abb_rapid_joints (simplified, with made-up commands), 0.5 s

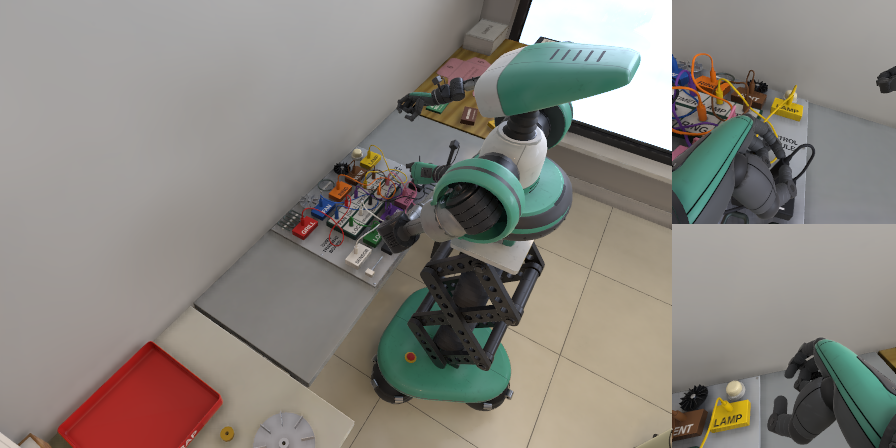R joints 16 97 -40 113 60 -7 86, 482 -348 985, 31 64 -71, 90 -43 1, 14, tips 17 27 106, 17 67 108, 7 44 74, -10 40 66, -22 39 60. L joints 41 0 -97 98 -22 -84 147, 331 -228 891, 36 -68 -64, -89 -46 -1, 2, tips 18 -35 107, 18 -59 107, 6 -45 63, -10 -43 56, -22 -42 51. Torso joints 323. Base. Camera -98 951 1942, 37 -55 -75, -83 -56 0
T_ROB_R: MoveAbsJ [15.7,97.3,-40.3,113.3,60.1,-6.7,85.7], v10, fine, tool0;
T_ROB_R: g_MoveTo 13.8;
T_ROB_R: Set_thumb [17.3,26.8,106.5];
T_ROB_R: Set_index [17.3,67.3,107.7];
T_ROB_R: Set_middle [6.6,43.8,73.9];
T_ROB_R: Set_ring [-9.8,39.8,66.0];
T_ROB_R: Set_little [-21.7,39.1,60.0];
T_ROB_L: MoveAbsJ [41.2,-0.1,-96.6,97.8,-21.5,-84.5,147.2], v10, fine, tool0;
T_ROB_L: g_MoveTo 1.7;
T_ROB_L: Set_thumb [17.6,-35.3,106.5];
T_ROB_L: Set_index [18.3,-59.0,107.0];
T_ROB_L: Set_middle [6.5,-44.9,62.6];
T_ROB_L: Set_ring [-10.1,-43.3,55.9];
T_ROB_L: Set_little [-21.9,-41.8,51.1];
Set_torso [322.8];
Set_base [0.0,0.0,0.0];

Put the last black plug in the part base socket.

T_ROB_R: MoveAbsJ [15.5,97.4,-40.1,113.3,60.4,-6.7,85.5], v10, fine, tool0;
T_ROB_R: g_MoveTo 13.7;
T_ROB_R: Set_thumb [17.2,26.5,106.3];
T_ROB_R: Set_index [17.0,67.3,107.5];
T_ROB_R: Set_middle [6.6,43.4,73.3];
T_ROB_R: Set_ring [-9.8,39.7,65.6];
T_ROB_R: Set_little [-21.5,39.1,60.1];
T_ROB_L: MoveAbsJ [40.9,-1.4,-99.0,94.7,-26.0,-84.6,148.5], v30, fine, tool0;
T_ROB_L: g_MoveTo 0.0;
T_ROB_L: Set_thumb [18.7,-46.2,100.6];
T_ROB_L: Set_index [20.0,-49.9,102.4];
T_ROB_L: Set_middle [6.5,-44.1,63.2];
T_ROB_L: Set_ring [-10.0,-42.8,55.8];
T_ROB_L: Set_little [-21.3,-41.0,51.4];
